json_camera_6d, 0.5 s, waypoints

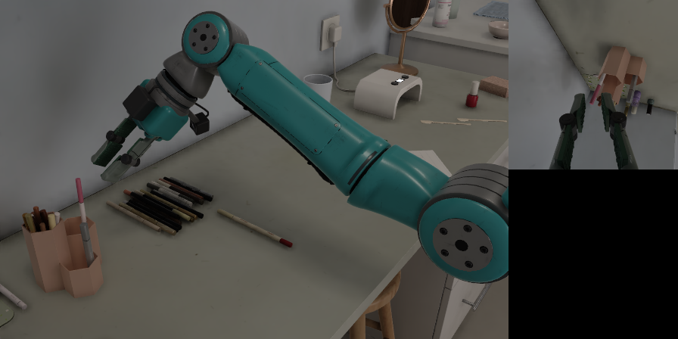R -211 -7 776, -69 69 23, 55 70 -45, 22. Camera 533, 0 -87 -50
{"arm": {"position": [-0.211, -0.007, 0.776], "rotation": [0.476, 0.181, 0.861, 0.552, 0.701, -0.452], "gripper": 0.022}}

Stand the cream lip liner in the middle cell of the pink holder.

{"arm": {"position": [-0.150, -0.012, 0.784], "rotation": [0.215, -0.318, 0.923, 0.634, 0.765, 0.116], "gripper": 0.029}}
